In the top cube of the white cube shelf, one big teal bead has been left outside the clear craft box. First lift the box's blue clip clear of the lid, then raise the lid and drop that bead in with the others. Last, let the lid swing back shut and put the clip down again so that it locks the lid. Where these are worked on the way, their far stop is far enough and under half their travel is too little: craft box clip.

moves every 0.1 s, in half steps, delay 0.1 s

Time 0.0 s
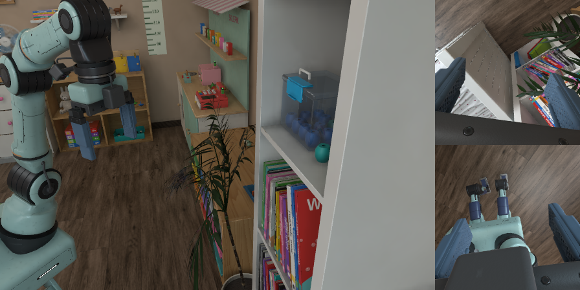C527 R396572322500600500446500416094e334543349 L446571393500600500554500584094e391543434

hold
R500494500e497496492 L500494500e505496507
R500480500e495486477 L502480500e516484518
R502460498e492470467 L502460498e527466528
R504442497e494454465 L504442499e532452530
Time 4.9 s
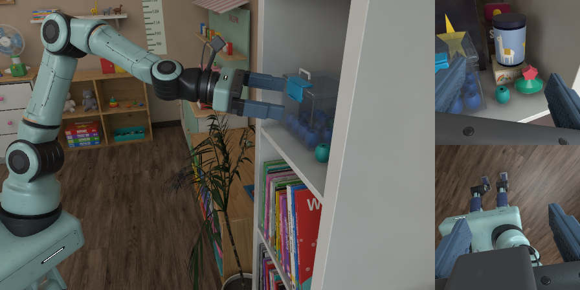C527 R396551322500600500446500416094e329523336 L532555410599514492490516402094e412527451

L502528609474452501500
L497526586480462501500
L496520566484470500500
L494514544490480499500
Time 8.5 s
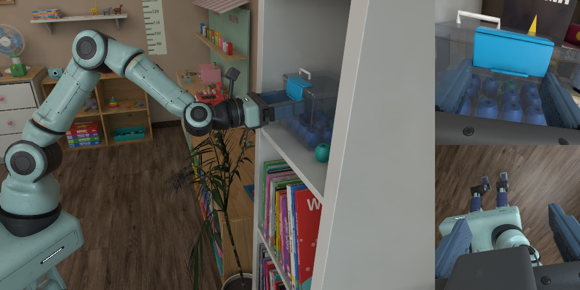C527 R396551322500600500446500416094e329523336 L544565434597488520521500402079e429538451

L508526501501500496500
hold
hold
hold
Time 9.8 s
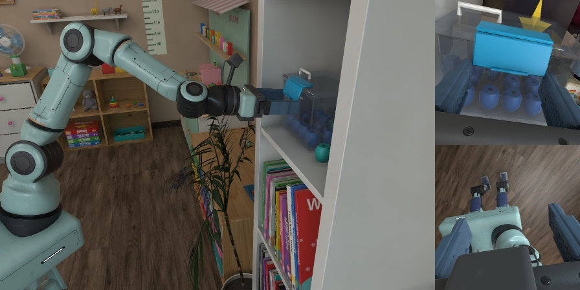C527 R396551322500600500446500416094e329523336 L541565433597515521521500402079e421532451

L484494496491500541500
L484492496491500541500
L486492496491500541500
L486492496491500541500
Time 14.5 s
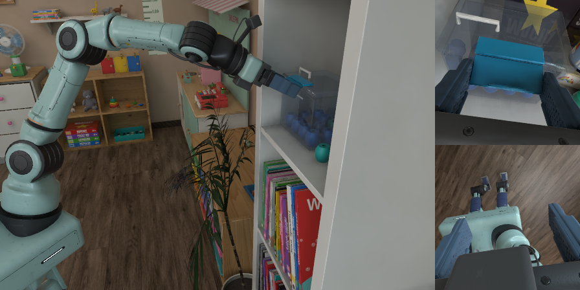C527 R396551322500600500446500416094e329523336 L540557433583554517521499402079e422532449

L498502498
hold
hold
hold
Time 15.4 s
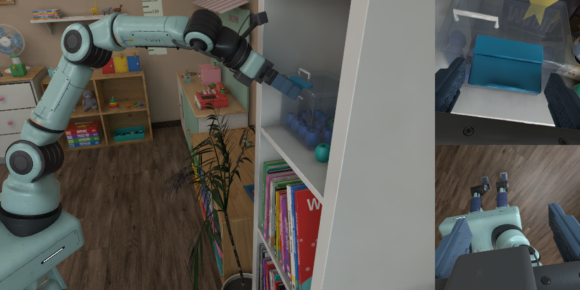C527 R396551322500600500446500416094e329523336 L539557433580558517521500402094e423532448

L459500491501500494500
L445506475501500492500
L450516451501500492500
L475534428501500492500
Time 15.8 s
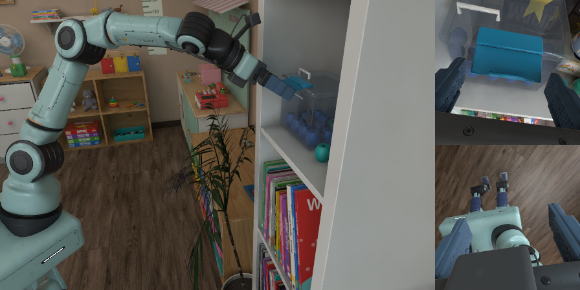C527 R397551322500600500446500416094e329523336 L535557431581556517521500402094e418530450

L501550409501500494500
L519560398501500494500
L528562395503500494500
L535560402503500494500
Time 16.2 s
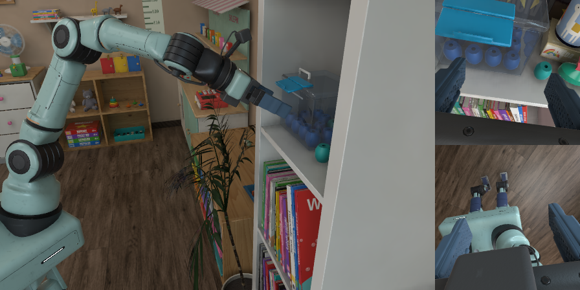C527 R396551322500600500446500416094e329523336 L533564418583552517521500402094e420530447

L547558415
L548548438
L535530464
L516512486
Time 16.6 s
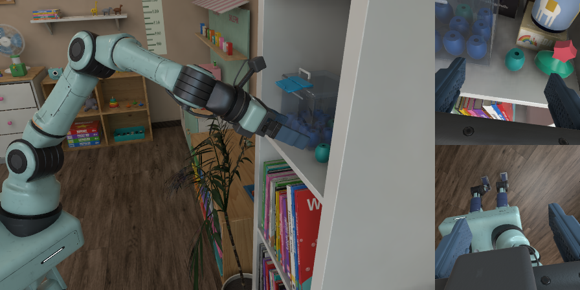C527 R396551322500600500446500416094e329523336 L539573403584550518521501402094e431537438

hold
hold
hold
L518510504500500500460
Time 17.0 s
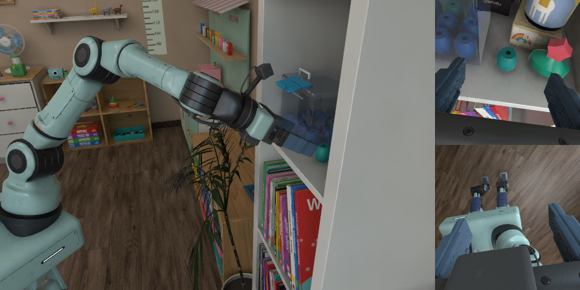C527 R396551322500600500446500416094e329523336 L541575402585550518521500402094e433539436

L533520508500500500460
L545530512500500500460
L549532512
L551534513
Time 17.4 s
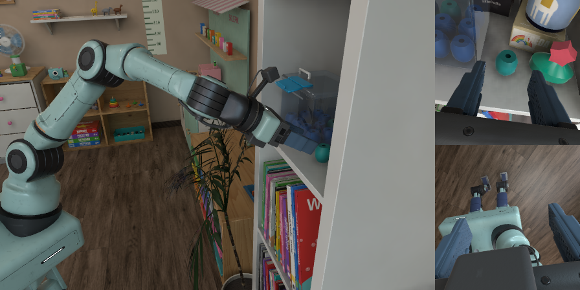C527 R396551322500600500446500416094e329523336 L545577402585550518521500402043e435541436

L551534511
L547530510
L539526509
L526516505
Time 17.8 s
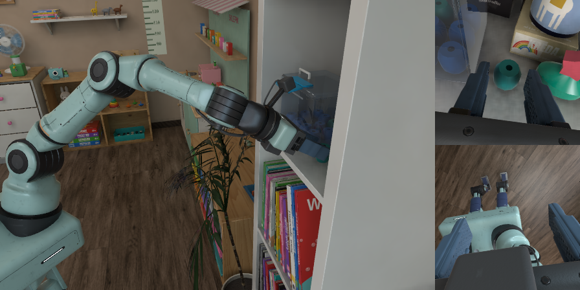C527 R396551322500600500446500416094e329523336 L554583404585550518521500402042e441547433

hold
hold
hold
L500500500500500500476
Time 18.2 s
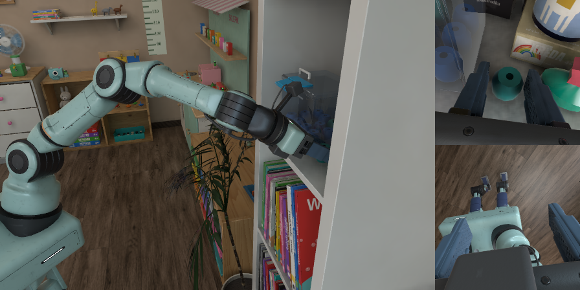C527 R396551322500600500446500416094e329523336 L557585405585550518521500402042e443550433

hold
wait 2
L498498500
L490484497
L476468495
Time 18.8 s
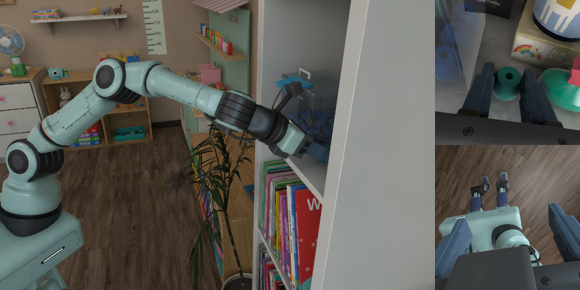C527 R396551322500600500446500416094e329523336 L557585405585550518521500402033e443550433

L451458492501500496500
L428456495501500494500
L417458505501500490500
L419458522501500490500
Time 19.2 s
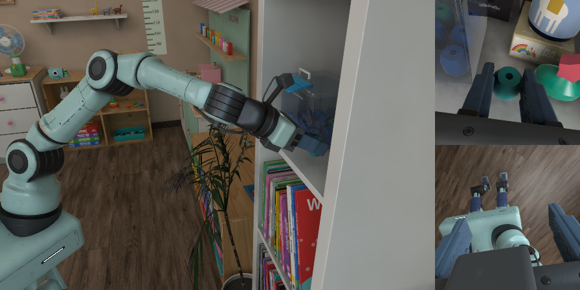C527 R397551322500600500446500416094e329523336 L551579404585549518521500402033e438544435

L433458548502500488500
L450458572504500488500
L462458592504500488500
L469458599504500488500
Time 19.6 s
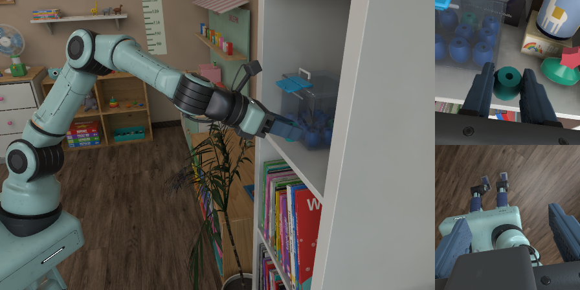C527 R396551322500600500446500416094e329523336 L539572410589542518520500402033e427534442

L471458603502500488500
L473460597502498488500
L479470570
L489484537
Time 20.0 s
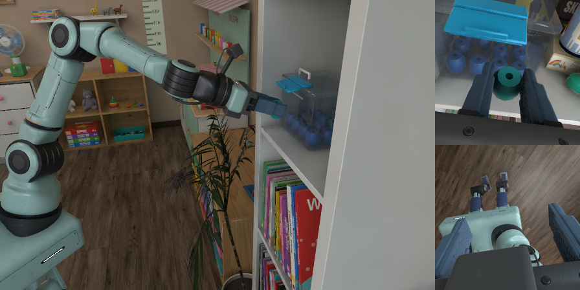C527 R396551322500600500446500416094e329523336 L534565427591536519520500402033e415528450

hold
hold
hold
R500500500
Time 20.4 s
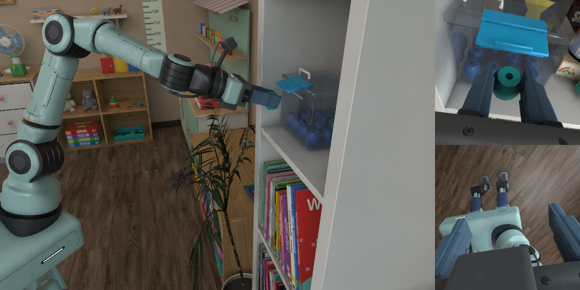C527 R396551322500600500446500416094e329523336 L532563431592534520521500402033e412527451

L508506503499500506500
L523518507497498520500
L539528511494496531500
L549530512491498539500
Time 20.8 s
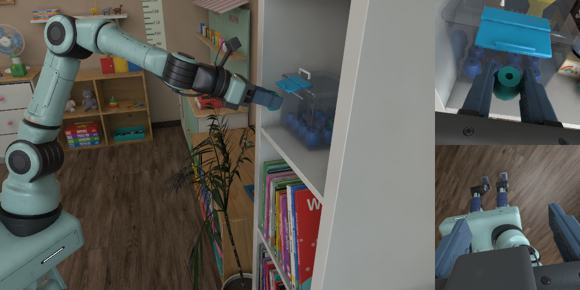C527 R396551322500600500446500416094e329523336 L534565432590540520522500402033e414528451

L543522508491500535500
L530504504492502527500
L516484502496502518500
L508464501
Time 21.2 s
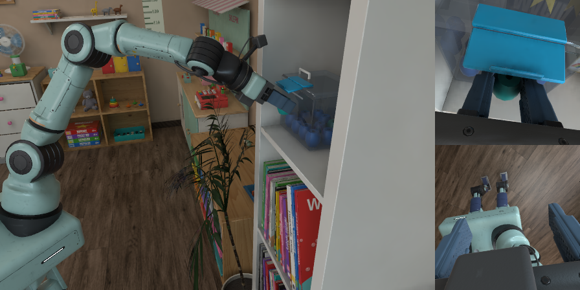C527 R397551322500600500446500416094e329523336 L541567433580558518522500403033e424533448

L504452501499500506500
L504444501499500506500
L506442501499500508500
L512444502499500510500
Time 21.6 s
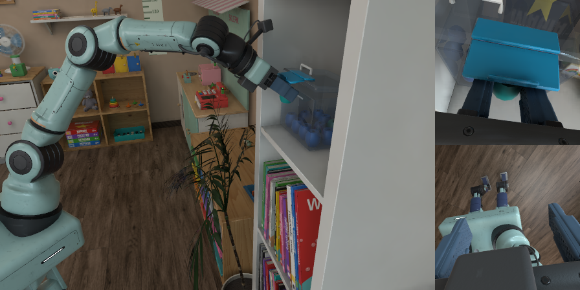C527 R396551322500600500446500416094e329523336 L542559434577561518522500402033e426535447

L520456505499500508500
L531470506
L539488509500500498500
L541498509501500490500
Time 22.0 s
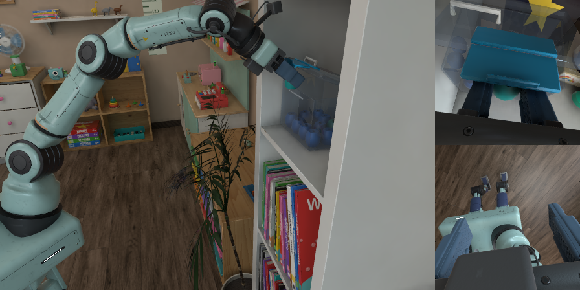C527 R396551322500600500446500416094e329523336 L546553434575564517522500402033e434540443

L537502509505498480500
L531502510508498471500
L525502507509500465500
L518502504507500465500
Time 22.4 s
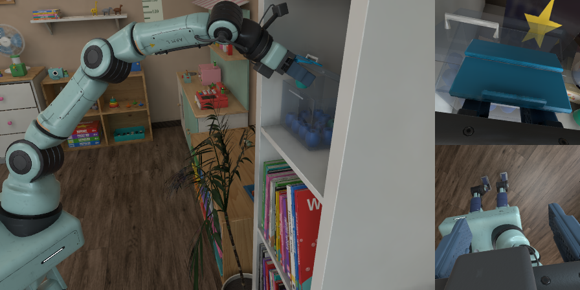C527 R396551322500600500446500416094e329523336 L551553436581555520523501403033e434541443

L510500501506502470500
L504500501
hold
hold
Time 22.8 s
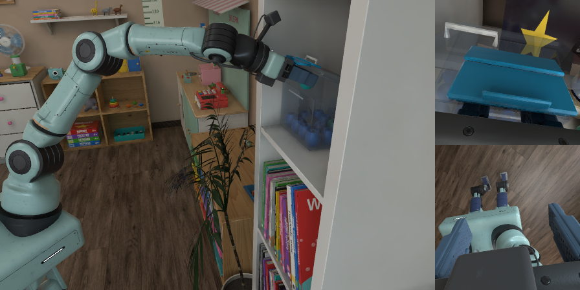C527 R396551322500600500446500416094e329523336 L553553436589541520522500402033e429537445

hold
L500500500500500500516
hold
hold
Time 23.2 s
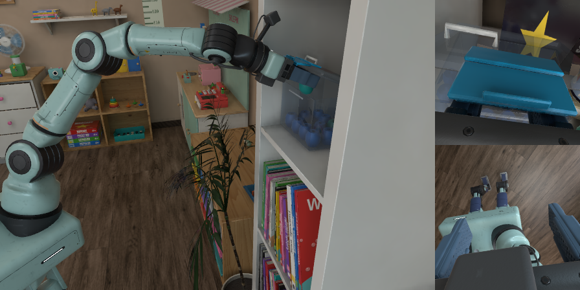C527 R396551322500600500446500416094e329523336 L553553436589541520522500402049e429537446

hold
L496500499
L482498496501500496500
L465496491501500494500
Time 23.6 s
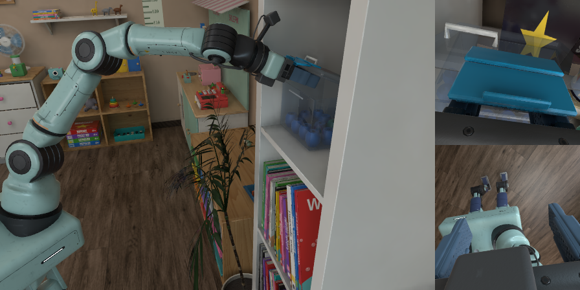C527 R397551322500600500446500416094e329523336 L552553436589540520522500402049e429536446

L449494487
L443502487500500500500
L451518490499500510500
L463538491496500518500
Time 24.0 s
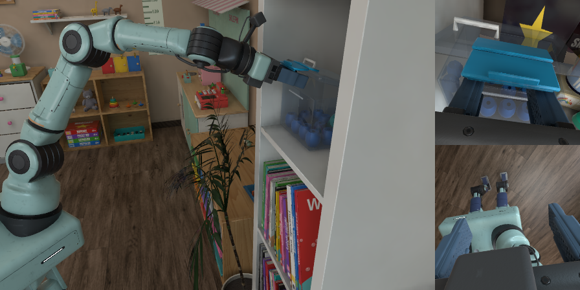C527 R396551322500600500446500416094e329523336 L545553434590538520522500402049e423532447

L478554495495500522500
L486560496495500520500
L488556498
L484546496500500502500
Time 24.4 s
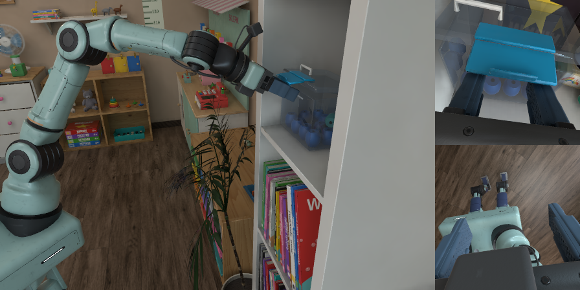C527 R396551322500600500446500416094e329523336 L541561433585548519522500402049e421531448

L467524494504500488500
L449500487505500474500
L447466487506500467500
L459438489507500465500
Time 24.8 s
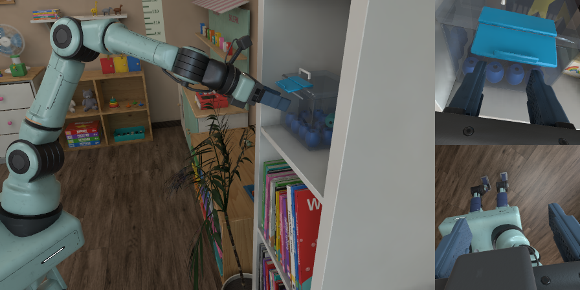C527 R397551322500600500446500416094e329523336 L535565432589542520522500403049e417529449

L480420495506500470500
L496420498505500478500
L504442501504500486500
hold
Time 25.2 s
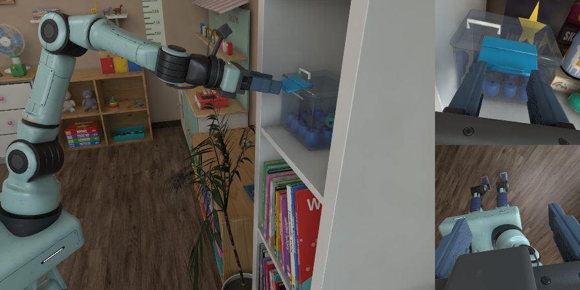C527 R396551322500600500446500416094e329523336 L532552431594525521522500402049e410526451

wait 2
L500500500
hold
L504498501500500500465
L514496504
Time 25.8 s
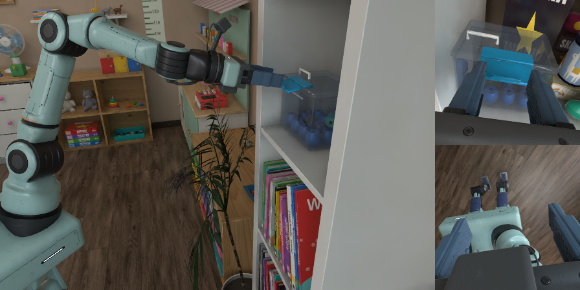C527 R396551322500600500446500416094e329523336 L532551431595524521522500402049e410526451

L522494505
L527492508
L526496505
L520506505
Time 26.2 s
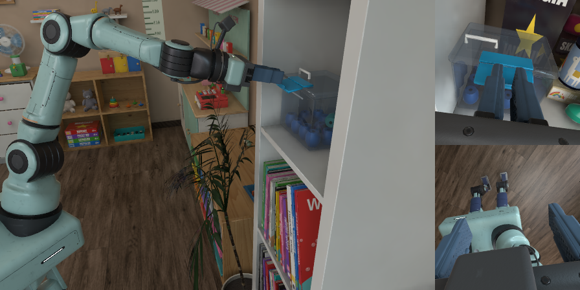C527 R396551322500600500446500416094e329523336 L535550432595524521522500402014e412527451

L514518504500500498500
L508524503501500494500
L504526502501500492500
L504526501503500490500
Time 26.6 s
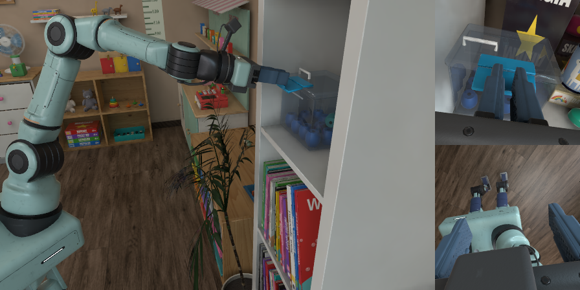C527 R396551322500600500446500416094e329523336 L538551433595523522522500403014e414528450

L506526501503500490500
L510524501503500490500
L512522502501500490500
L514520504501500490500
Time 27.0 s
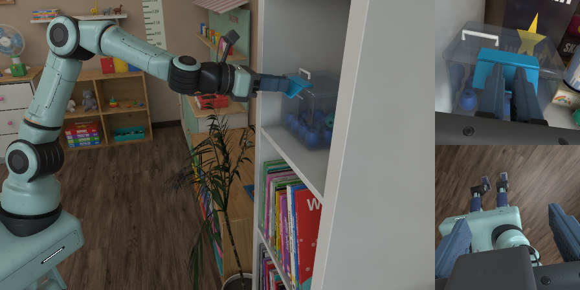C527 R396551322500600500446500416094e329523336 L539556433596517522522500402014e416529450

L516518504502500488500
L518516504503500490500
L518514502503500490500
hold
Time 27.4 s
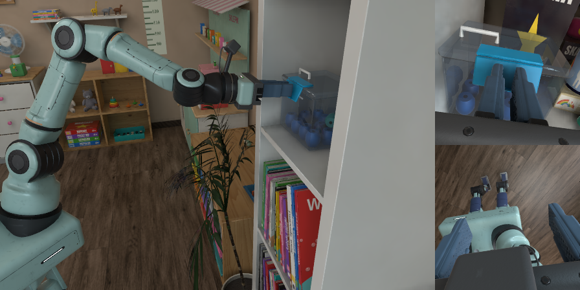C527 R396551322500600500446500416094e329523336 L541558433597511522522500402014e418530449

L506504501
L496498499499500504500
L484492498496500514500
L467484494495500526500
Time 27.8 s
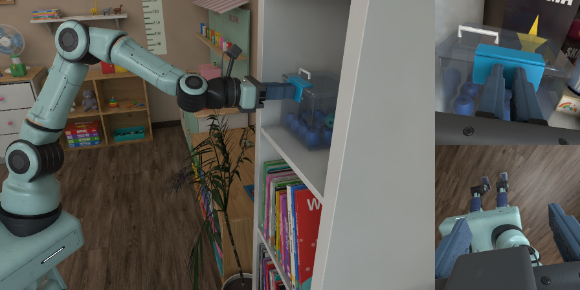C527 R396551322500600500446500416094e329523336 L542559434597509522522500402014e419530449

L461480491492500527500
hold
hold
hold
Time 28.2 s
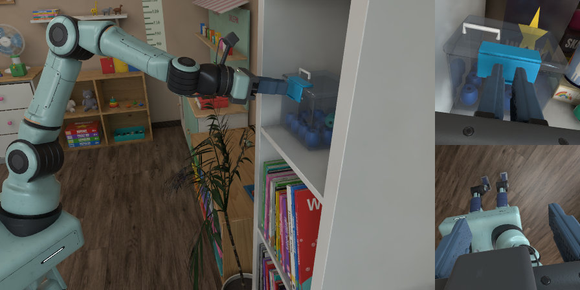C527 R396551322500600500446500416094e330523336 L537556433595521522522500403014e414528450

hold
hold
L500496498521512511540
L504496499542522521540
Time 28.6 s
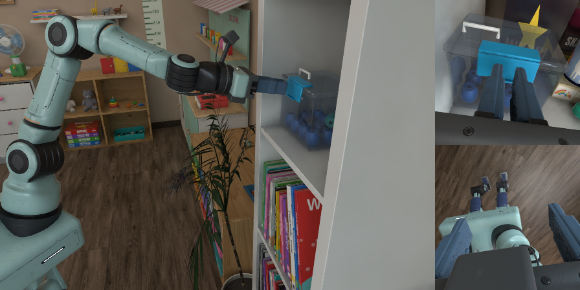C527 R397551322500600500446500416094e329523336 L537556432595522522522500403014e414528450

L506494499559530530540
L506494499565532530500
L506494499565534530500
L506494501566534533500
